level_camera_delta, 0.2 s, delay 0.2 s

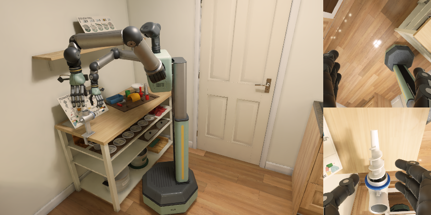R -585 665 1545, -7 99 -15, 88 -1 -48, 63, tips 0 -41 145, 23 39 146, 0 40 147, -23 40 146. L -449 397 1009, 0 100 0, -9 0 100, 126, tips 0 76 145, 23 -74 147, 0 -74 147, -23 -74 147. Base. Camera 886, -2 42 91, 100 5 0

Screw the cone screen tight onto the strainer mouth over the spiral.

R500490502500500500501t500499500m500500500r500500500 L499500500 B500500500
